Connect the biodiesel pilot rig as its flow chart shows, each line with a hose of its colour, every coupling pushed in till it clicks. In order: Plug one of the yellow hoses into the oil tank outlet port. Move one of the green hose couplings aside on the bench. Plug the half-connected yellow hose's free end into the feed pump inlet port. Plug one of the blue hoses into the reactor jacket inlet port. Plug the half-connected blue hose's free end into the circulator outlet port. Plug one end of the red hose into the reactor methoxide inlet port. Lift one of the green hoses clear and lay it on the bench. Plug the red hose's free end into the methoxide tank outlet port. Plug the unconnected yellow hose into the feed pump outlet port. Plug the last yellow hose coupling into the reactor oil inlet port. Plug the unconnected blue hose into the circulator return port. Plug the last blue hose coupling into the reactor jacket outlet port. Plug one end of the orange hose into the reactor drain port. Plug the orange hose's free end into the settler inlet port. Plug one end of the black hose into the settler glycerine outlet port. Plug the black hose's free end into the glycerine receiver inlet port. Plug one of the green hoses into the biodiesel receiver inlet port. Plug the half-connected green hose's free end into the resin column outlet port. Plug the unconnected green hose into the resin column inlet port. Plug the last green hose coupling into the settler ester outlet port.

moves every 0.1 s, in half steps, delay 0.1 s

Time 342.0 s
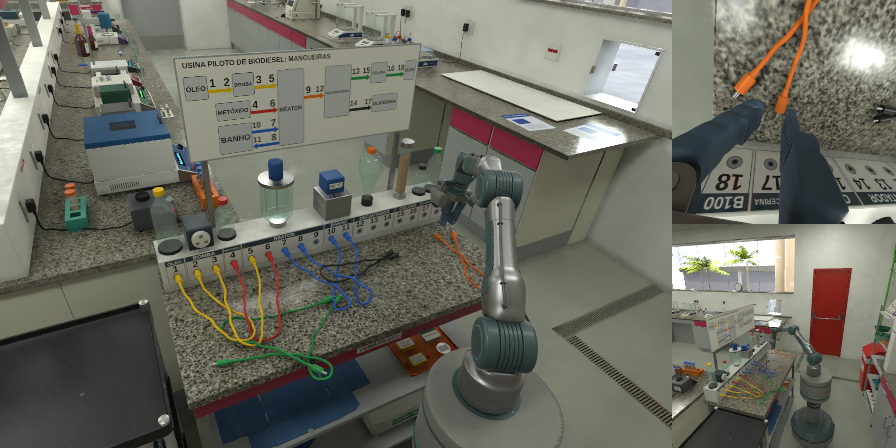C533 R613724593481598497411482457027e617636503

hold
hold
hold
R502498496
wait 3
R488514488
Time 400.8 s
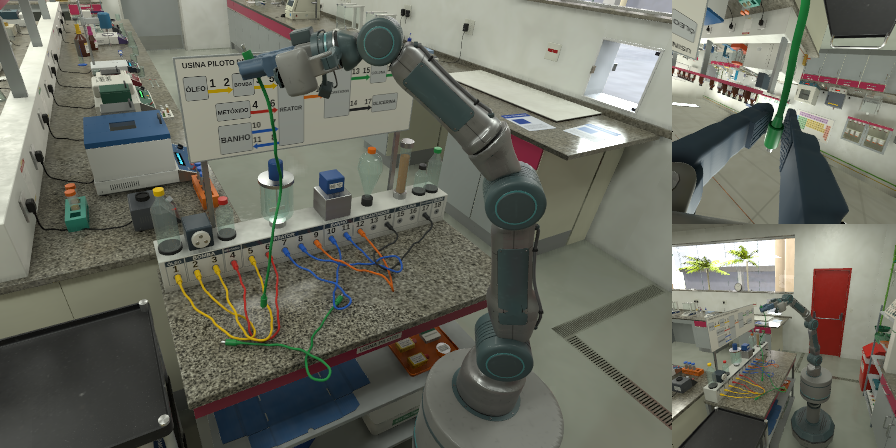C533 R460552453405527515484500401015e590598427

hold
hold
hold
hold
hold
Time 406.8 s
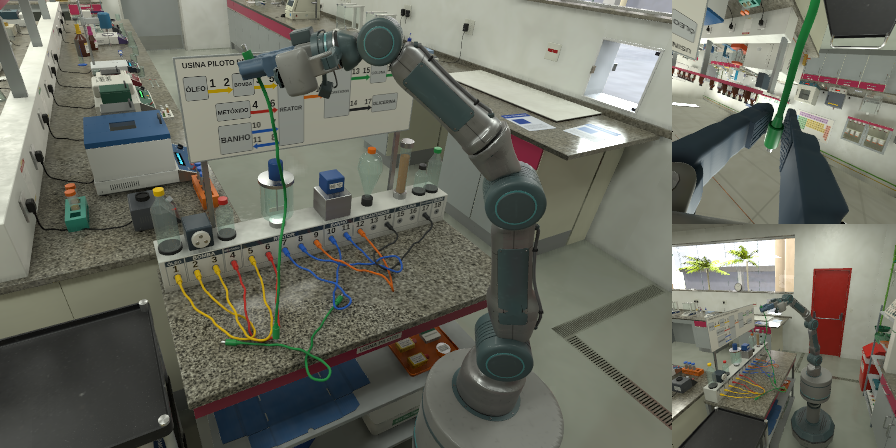C533 R460552453405527515484500401015e590598427

hold
hold
hold
hold
hold
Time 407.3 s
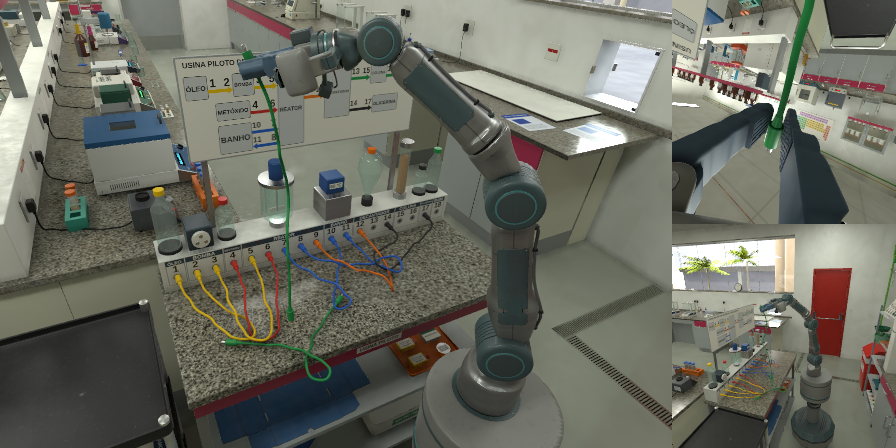C533 R460552453405527515484500401015e590598427

hold
hold
hold
hold
hold
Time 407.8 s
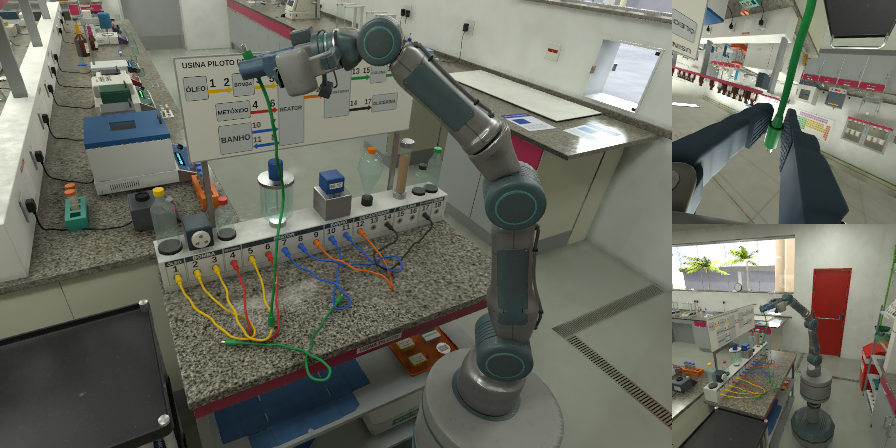C533 R460552453405527515484500401015e590598427

hold
hold
hold
hold
hold
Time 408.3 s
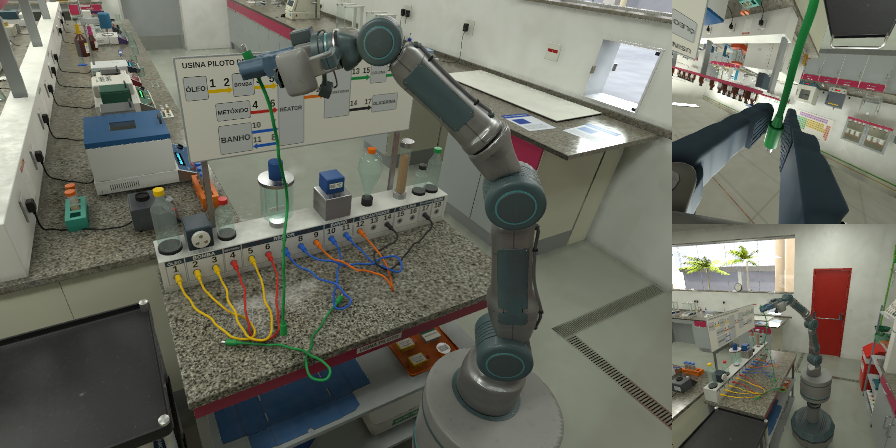C533 R460552453405527515484500401015e590598427

hold
hold
hold
hold
hold
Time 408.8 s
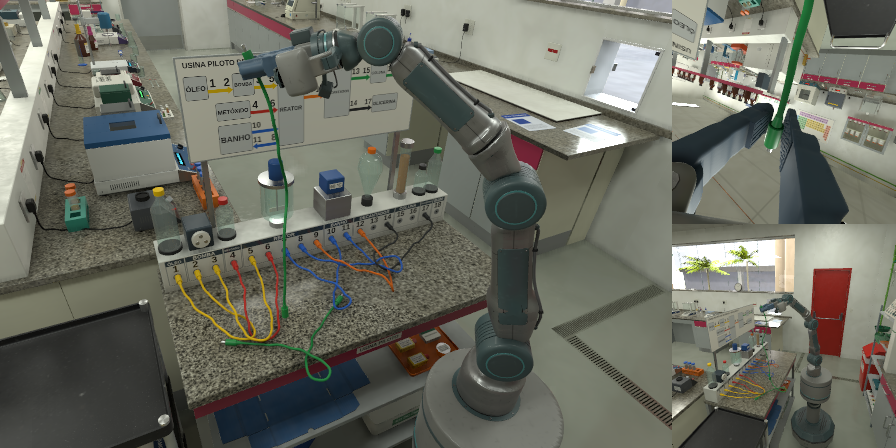C533 R460552453405527515484500401015e590598427

hold
hold
hold
hold
hold
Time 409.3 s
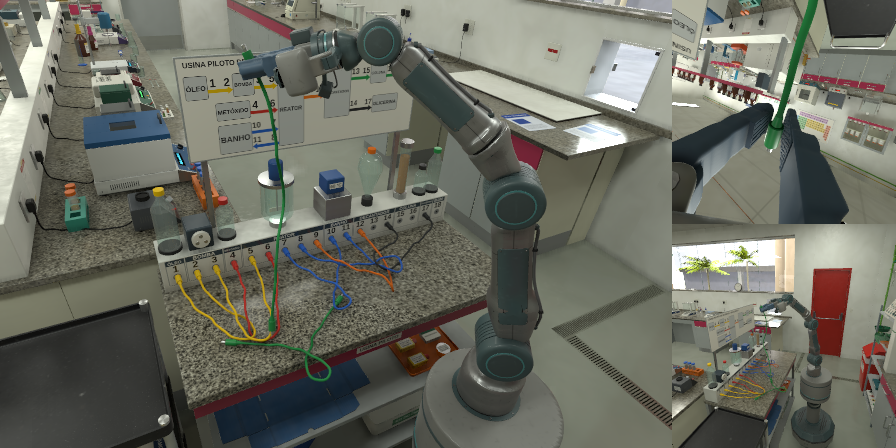C533 R460552453405527515484500401015e590598427

hold
R521494507500504498500
R543492520500508498500
R575488539500514498500
R595488552500520498500
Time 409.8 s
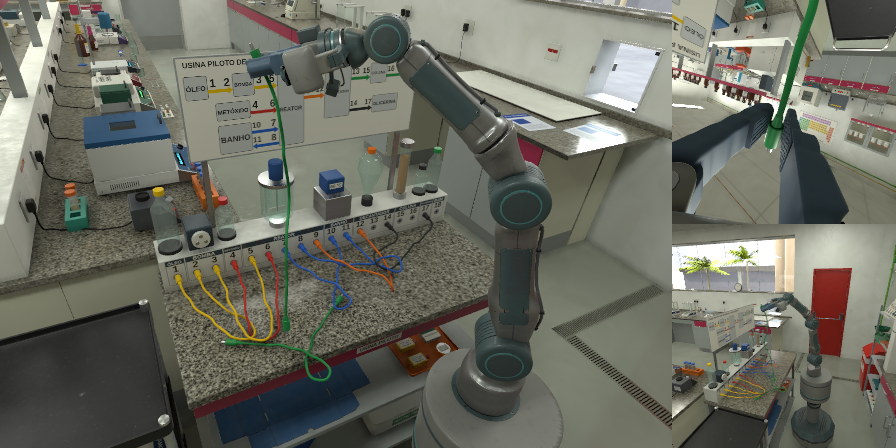C533 R465552456406528519481500402015e592598427

R609488562500524498500
R613490565500526498500
R618490567501528496500
R619490569500528494500
R618492572498528494500
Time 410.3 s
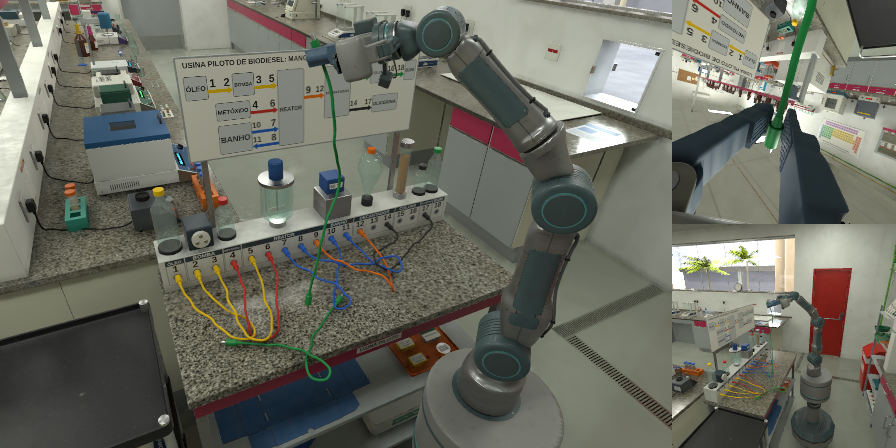C533 R493549472412529538461500408015e611596422

R617494574498528494500
R619498573497530495500
R618500572497530495500
R618500572497530495500
R616502575497530495500
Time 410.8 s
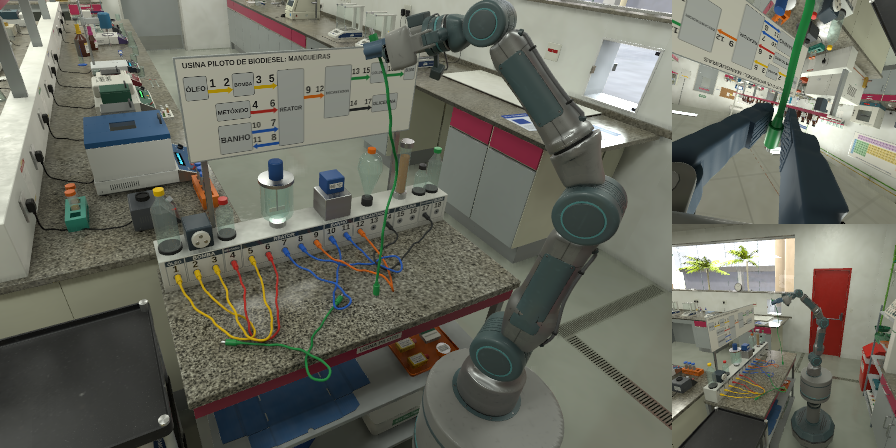C533 R523549490424533556440499420015e620597414

R616506577495530494500
R617508576496530493500
R617506576496530493500
R616508575494532494500
R616512577494532495500
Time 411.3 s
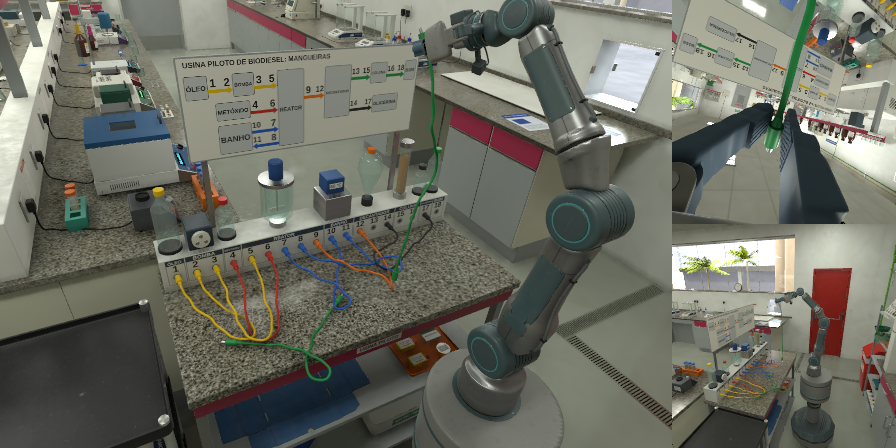C533 R549550508439538570425500434015e616597408

R615514577494532495500
R613520576492530494500
R609528574488530493500
R597534569489528492500
R584538561488524492500
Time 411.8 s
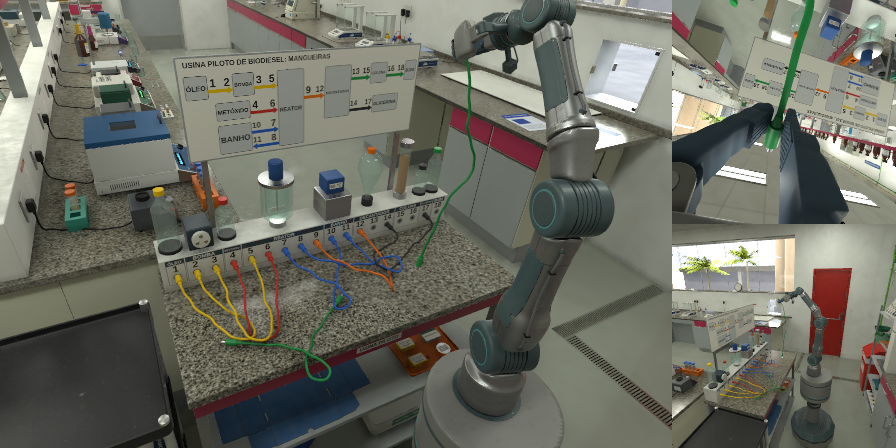C533 R580556529462546580409499458015e610597414

R566536548487520494500
R554530538489518496500
R537524526491512497500
R525516514495508496500
R513506506
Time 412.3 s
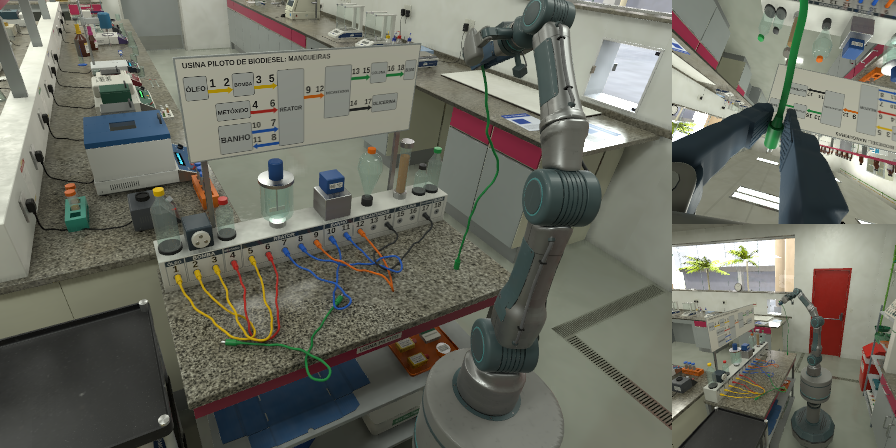C533 R594564539476555580404499471015e609596422

hold
R501498498
hold
hold
hold
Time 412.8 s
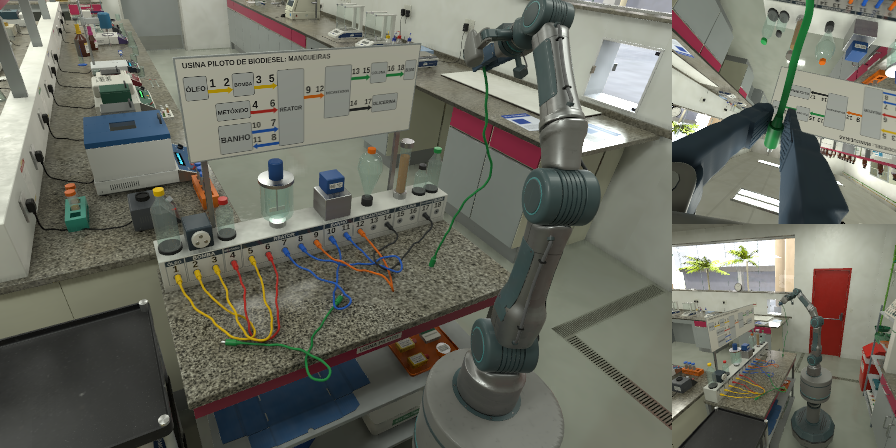C533 R595565540477556580404500472015e609596423

hold
hold
R497498495
hold
hold
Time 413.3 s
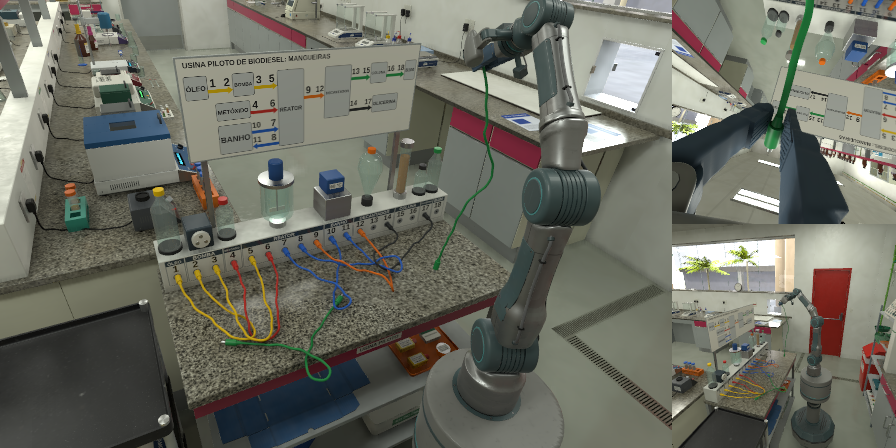C533 R595565540477556580404500472015e609596423

R499496498
hold
hold
R501498496
hold
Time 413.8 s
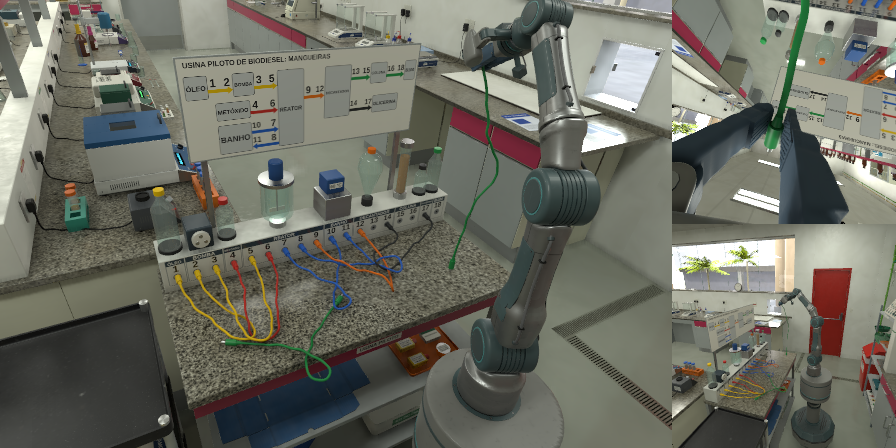C533 R594565540477556580404500472015e609596423

hold
hold
hold
hold
hold
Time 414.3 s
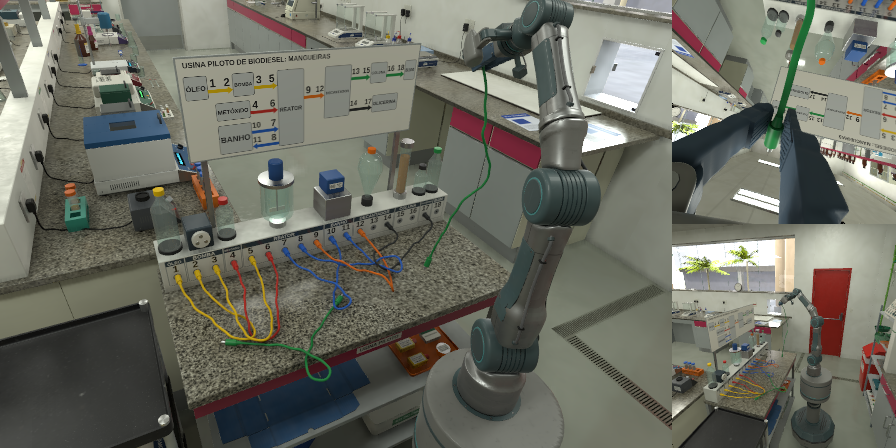C533 R594565540477556580404500472015e609596423

hold
hold
hold
hold
hold
